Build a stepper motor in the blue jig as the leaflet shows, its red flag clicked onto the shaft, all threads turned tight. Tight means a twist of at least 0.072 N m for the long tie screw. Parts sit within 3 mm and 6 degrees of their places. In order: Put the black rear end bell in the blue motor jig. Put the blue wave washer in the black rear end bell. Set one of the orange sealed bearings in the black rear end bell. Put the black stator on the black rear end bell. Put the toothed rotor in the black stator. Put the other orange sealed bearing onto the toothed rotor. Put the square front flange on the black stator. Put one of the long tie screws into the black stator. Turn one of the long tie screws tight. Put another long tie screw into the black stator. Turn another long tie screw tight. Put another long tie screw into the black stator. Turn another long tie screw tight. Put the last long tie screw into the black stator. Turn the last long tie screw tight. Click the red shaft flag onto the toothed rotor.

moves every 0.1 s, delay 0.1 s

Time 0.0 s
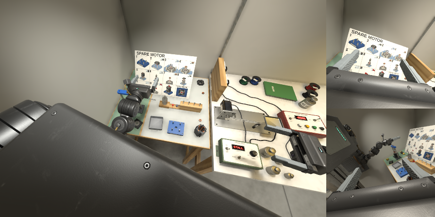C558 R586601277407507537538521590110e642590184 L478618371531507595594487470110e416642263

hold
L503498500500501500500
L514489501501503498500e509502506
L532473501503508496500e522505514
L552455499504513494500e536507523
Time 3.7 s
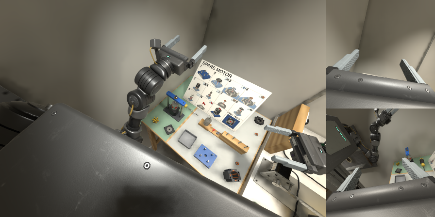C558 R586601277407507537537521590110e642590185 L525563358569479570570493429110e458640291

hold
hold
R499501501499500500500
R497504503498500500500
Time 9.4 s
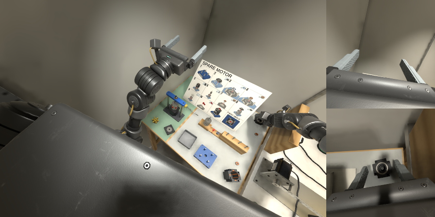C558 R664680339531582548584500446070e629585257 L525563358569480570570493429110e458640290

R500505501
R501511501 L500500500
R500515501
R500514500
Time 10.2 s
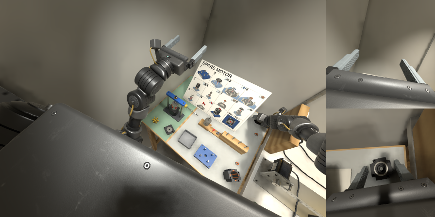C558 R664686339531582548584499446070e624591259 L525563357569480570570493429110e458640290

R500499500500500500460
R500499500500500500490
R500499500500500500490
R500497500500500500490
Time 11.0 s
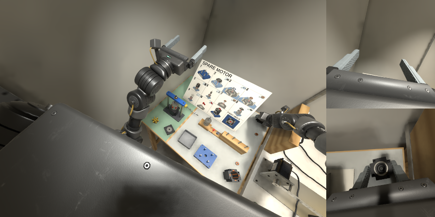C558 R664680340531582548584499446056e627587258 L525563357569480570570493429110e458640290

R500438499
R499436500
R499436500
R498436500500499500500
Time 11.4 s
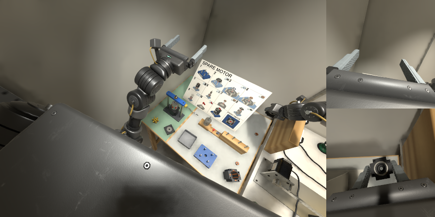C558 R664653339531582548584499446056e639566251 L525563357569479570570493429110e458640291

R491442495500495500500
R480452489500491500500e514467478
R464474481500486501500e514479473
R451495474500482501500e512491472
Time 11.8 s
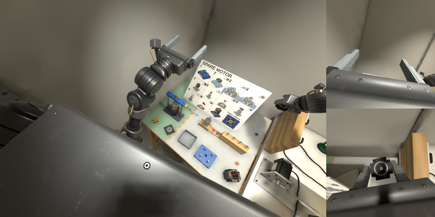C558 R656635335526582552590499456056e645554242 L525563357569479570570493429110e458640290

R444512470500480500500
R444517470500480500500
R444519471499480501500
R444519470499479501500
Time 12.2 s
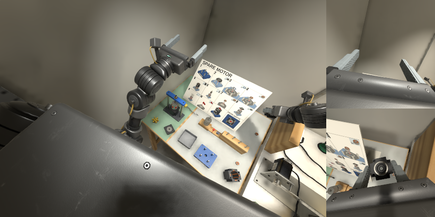C558 R637638325513582556598499478056e648554234 L525562357569480570570493429110e459640291

R443518470500479500500
R443519469500480500500
R444519470500480501500e500513493
R444519470500479501500e499511497
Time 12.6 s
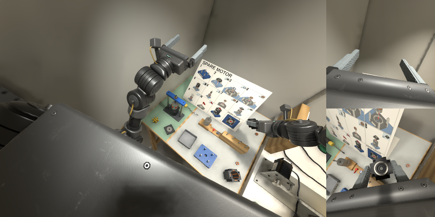C558 R612647312495582557600499510056e649560228 L525562357569480570570493429110e459640291

R444518469500479500500e498515498
R444519469500480500500e497520500
R445518470500480500500e496520503
R444518469500480501500e494520507
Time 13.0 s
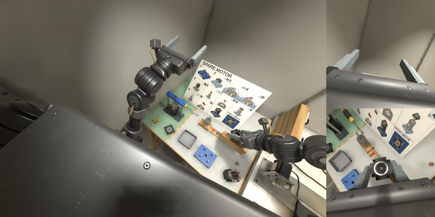C558 R592654302482582554594499534056e649565228 L525563358569480570570493429110e458640290

R444519469500480501500
R444521469500480501500
R448525472500480500500
R454529474500481500500
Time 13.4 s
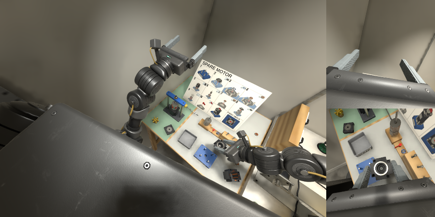C558 R567664288465582546579499561056e644578232 L525563357569480570570493429110e458640290

R469531482500485500500
R482528489500489500500
R493517496500494500500
hold
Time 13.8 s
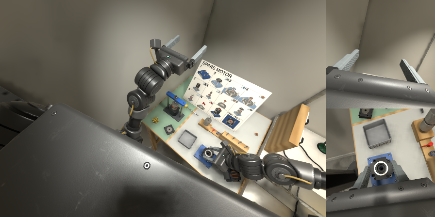C558 R558674283459582540568499573056e641586234 L525563357569480570570493429110e459640290

R500500500
hold
R500500500
hold
R501501499
R501502499
R500504499
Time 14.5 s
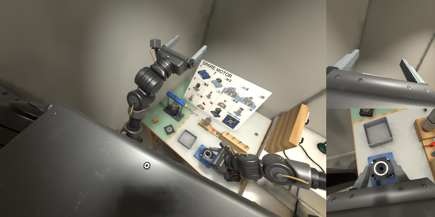C558 R558675283458582539568499574056e640588234 L525563357569480570570493429110e458640290

R500505500
R500506500e498501504
R500506500e498501504
R500505500e498503501
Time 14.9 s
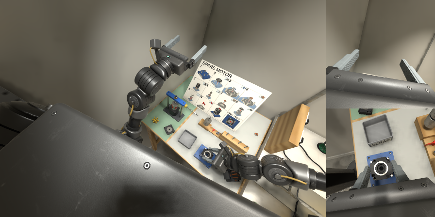C558 R558677283458582539568499573056e640588235 L525563357569480570570493429110e458640290

R500505500
R500506500
R500506500
R500506499
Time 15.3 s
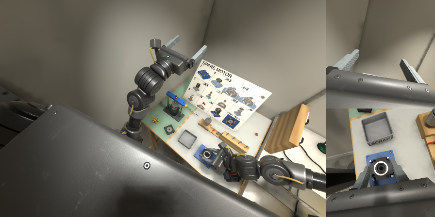C558 R558679283458582539568499573056e639590235 L525563357569480570570493429110e459640290

R500505499
R500506500
R500506500
R500506500
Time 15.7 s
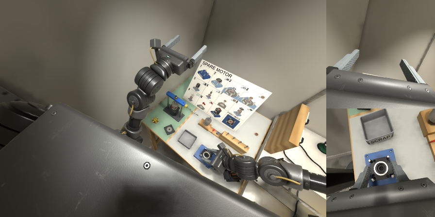C558 R558682283458582539568499574056e638591234 L525563357569480570570493429110e458640290

hold
R500500500
hold
hold
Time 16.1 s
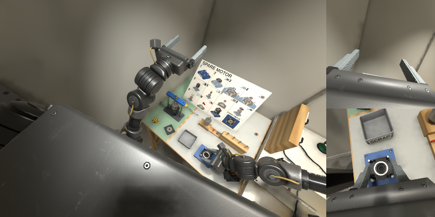C558 R559682283458582540568499573056e639591235 L525563358569479570570493429110e459640290

hold
hold
hold
R500500500500500500510
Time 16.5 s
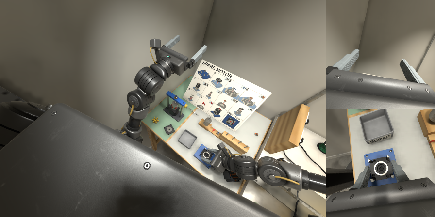C558 R558682283458582539568499573056e638591234 L525563357569480570570493429110e459640290

hold
hold
hold
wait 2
R500485500499500500500
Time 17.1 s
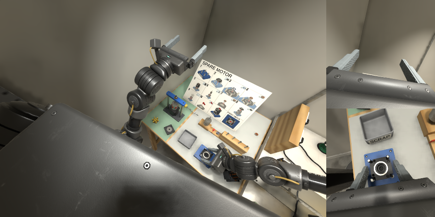C558 R558682283458582539568499573066e638591234 L525563357569480570570493429110e459640290

R501470502498501499489
R511462515493503493500
R521467529488504488473
R533475544484506484500e481442570
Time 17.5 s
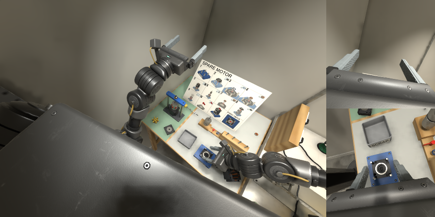C558 R560673285461584537569500572060e640584239 L525563358569479570570493429110e458640291

R539485550482507483481e472447568
R542493551482507483500e465458561
R541501548482507483500
R535516540483506485500
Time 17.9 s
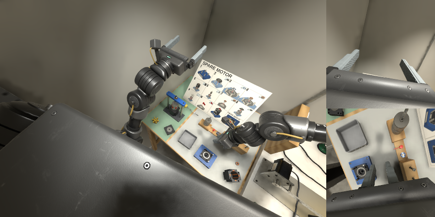C558 R576666304485598516576501565027e628562268 L525563357568480570570493429110e459640290

R527530531485505488500
R515536518491503493500
R506532507
R501521500
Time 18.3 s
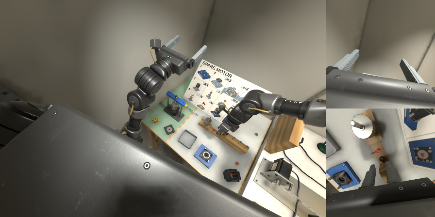C558 R585675315499600500579501561027e616566278 L525563357568480570570493429110e459640290

R500508499500500499500
hold
hold
hold
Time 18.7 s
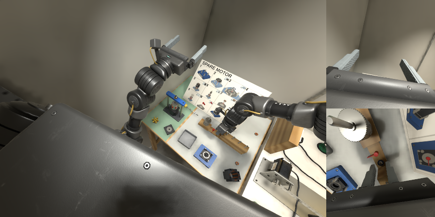C558 R585680315500600499580501561027e613570279 L525563358569479570570493429110e458640291

R500508501501500500500
R500515501
R500515500501500500500
R500508500501500500497
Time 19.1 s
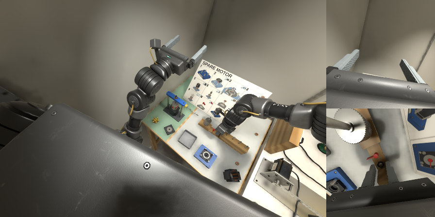C558 R585683316500600500580500561027e613572279 L525563357569480570570493429110e459640290

hold
R500500500500500500497
hold
R500500500500500500497
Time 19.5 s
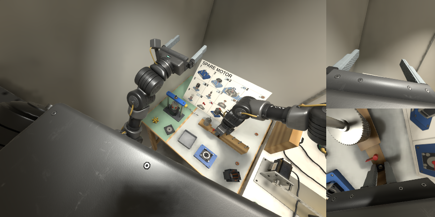C558 R585685316500600500580500561021e613574279 L525563357569480570570493429110e459640290

hold
R500500500500500500497
hold
R500498500
R500491500
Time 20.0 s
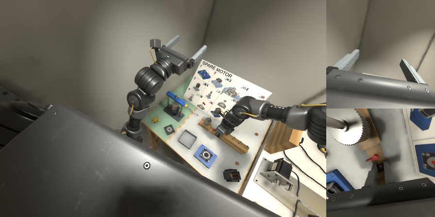C558 R585685316500600500580500561018e612574279 L525563357569480570570493429110e459640290

R500480499
R497467496500500500497
R493459490
R481467475
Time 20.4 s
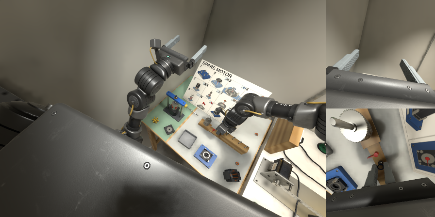C558 R585676315500600501580500561017e616566278 L525563357569480570570493429110e458640290

R469482459e505489498
R461497449
R460505448
R461514449
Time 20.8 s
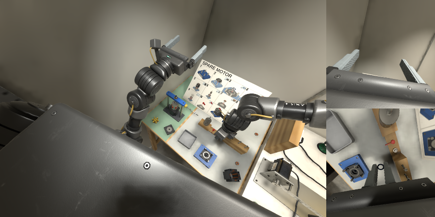C558 R573669299500600501580499561017e617565278 L525563357569479570570493429110e458640290

R465520454
R475524467
R485524480
R494516492
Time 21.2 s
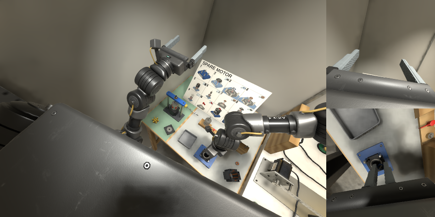C558 R560677283500600501580499561017e612577279 L525563357569480570570493429110e459640290

R498507498
R500501500
hold
hold
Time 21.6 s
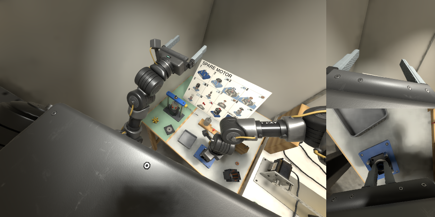C558 R559680282500600500580500561017e611578278 L525563357569480570570493429110e458640290

R500501501
R501502501
hold
R500501500
hold
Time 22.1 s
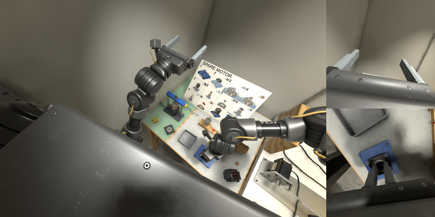C558 R559681282500600500580500561017e611578278 L525563357569480570570493429110e459640290

hold
hold
R500500500500500500506
hold
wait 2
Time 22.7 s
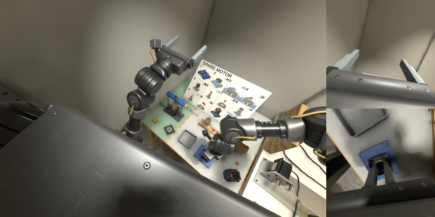C558 R559681282500600500580500561023e611579278 L525563357569480570570493429110e458640290

hold
hold
R501486500501502500500
R505472502502505501500
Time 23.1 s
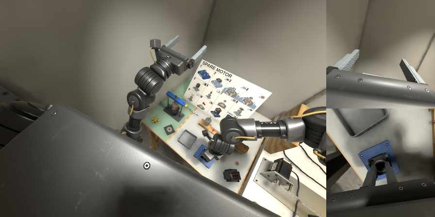C558 R559681282500600500580500560023e611579278 L525563357569480570570493429110e459640290

R519466508504513503500e526470489
R536469514506522504500
R550476519508527504500
R556484521510528504503
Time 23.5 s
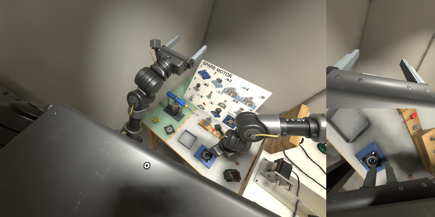C558 R572667287497600509593500537023e626566269 L525563357569479570570493429110e459640290

R558489522511528503500
R558491522511528502505
R558491523510528501500
R559492523510529499500e521493467
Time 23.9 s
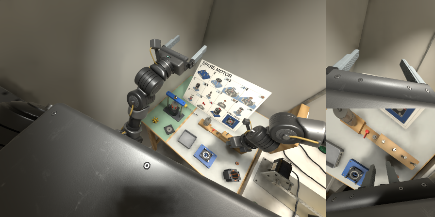C558 R595663296500597524600500499028e640563251 L525563357569480570570493429110e458640290

R560492523511529498500e515494473
R561491523511529497500e512495478
R562491522511529496500e508496484
R561492522510529495503e505499491
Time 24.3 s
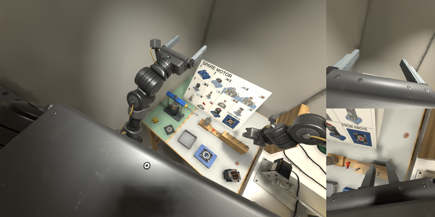C558 R616660303513593534593500464028e644561243 L525563357569480570570493429110e458640290

R560494522509528494500e500502499
R559498521508528494500e497506505
R554510519508528493500e492514513
R544525515507526492500e486524521
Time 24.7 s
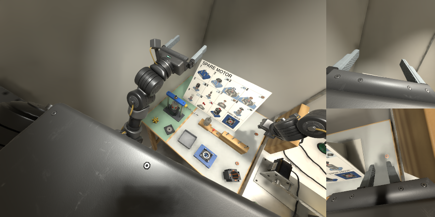C558 R641658312534587536572500431031e645562242 L525563357569480570570493429110e459640290

R525542509504516494500e484531520
R509551504
R500547499
R498535499
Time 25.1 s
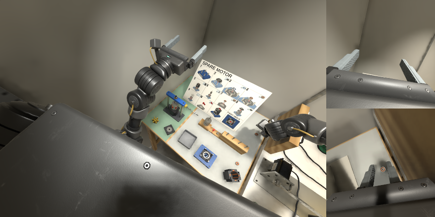C558 R650677315546583532557500418031e638576249 L525563357569480570570493429110e459640290

R497519499
R498508500
hold
hold
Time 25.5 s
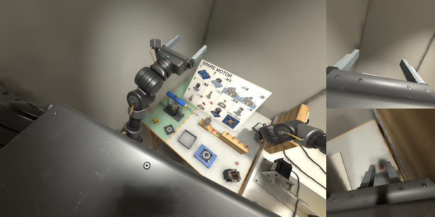C558 R650682315546583532558500419031e636579250 L525563357569480570570493429110e459640290

hold
R499508500
R499516500500500501500
R499515500
R500508500500500500494
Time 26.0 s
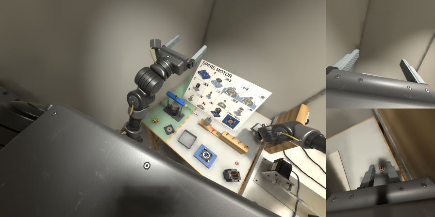C558 R650685315545583532558500419031e635581250 L525563357569480570570493429110e459640290

hold
hold
R500499500500500500494
hold
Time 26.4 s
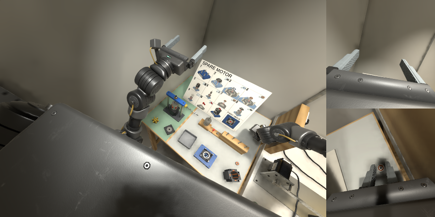C558 R650687315545583532558500419025e635583251 L525563357569480570570493429110e459640290

R500500501500500500494
hold
R500500500
R500498500
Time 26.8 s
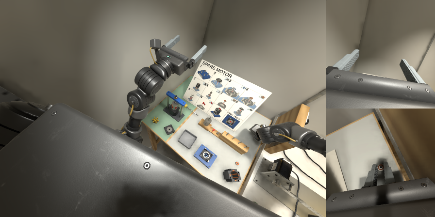C558 R650687315545583532558500419018e635583251 L525563357569480570570493429110e459640290

R500489500500500500494
R500476500
R500460500e513473494
R498450498500499500500e515466492
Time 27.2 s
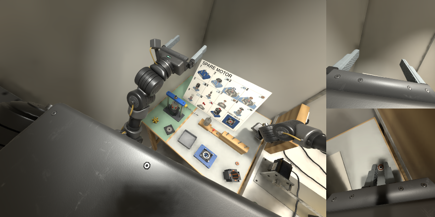C558 R650679315545583532558500419017e637577249 L525563357569480570570493429110e458640290

R485449495500492500500
R469457489500485500500
R454470483500480500500
R445481480500477500500
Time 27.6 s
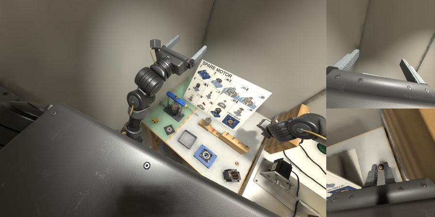C558 R642662312541583539568500427017e643567244 L525563357569479570570493429110e458640290

R440490479500476500500
R438493478500476501500
R437495478499476501500e502501495
R438495478499476500500e501504498
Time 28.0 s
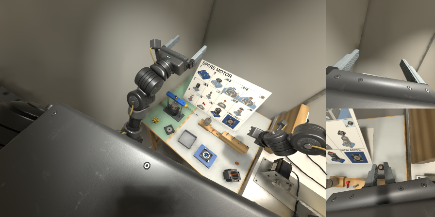C558 R618658304526583549588500453017e646565238 L525563357569480570570493429110e458640290

R438495478500476500500e499505501
R438494478500477501500e498510501
R437494477500477501500e497513504
R438494478500476500500e494516507
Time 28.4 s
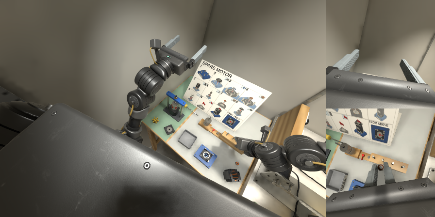C558 R590655294507583555599500487017e645568239 L525563357569480570570493429110e459640290

R438496478500476500500e491518512
R439499478500476501500e488524509
R443510480500477501500
R451523482500479501500
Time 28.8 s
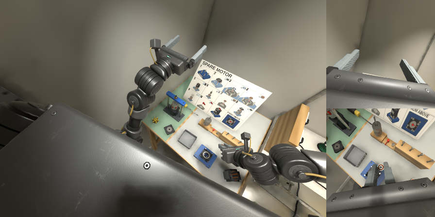C558 R566655286489583554598500520017e641578242 L525563357569480570570493429110e459640290

R469539489500486501500
R489550495501494500500e490556453
R501547499
R503537500
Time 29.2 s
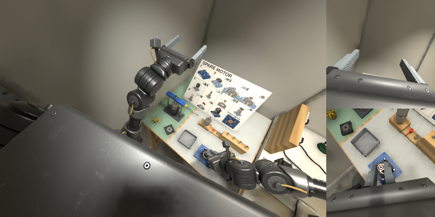C558 R558672283482583553595500532017e636599229 L525563358569480570570493429110e458640291

R502521501
hold
hold
hold
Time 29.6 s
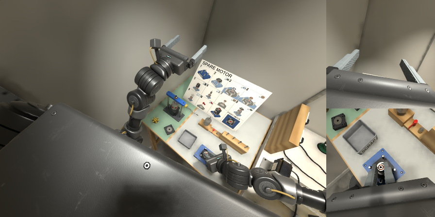C558 R559678283482583553595500532017e635602226 L525563357569480570570493429110e459640290

hold
hold
R501501501
R501502502
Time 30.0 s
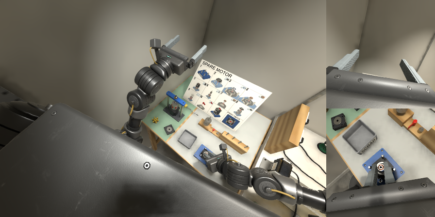C558 R559678283482583553595500532017e635602226 L525563357569480570570493429110e459640290

R501503501
R500504500
R500505500
R500505500
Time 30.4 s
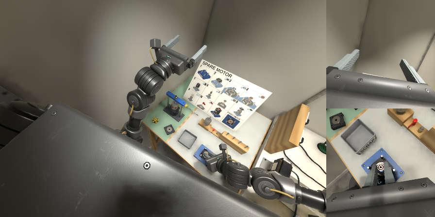C558 R559679283482583553595500532017e634603226 L525563357569480570570493429110e459640290

R500504500
R500500500
hold
hold
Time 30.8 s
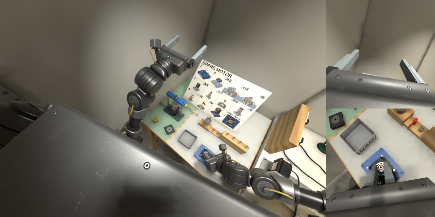C558 R559680284482583553595500532017e634603225 L525563357569479570570493429110e459640291

hold
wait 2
R500500499500500500510
R500500499500500500507
hold
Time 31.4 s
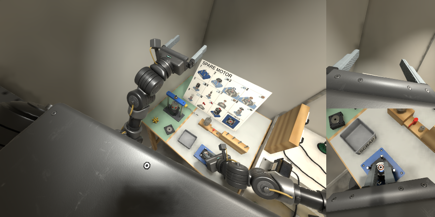C558 R559680283482583553595500532017e634603225 L525563357569480570570493429110e459640290

hold
hold
hold
R499496501
R499493502500500500476
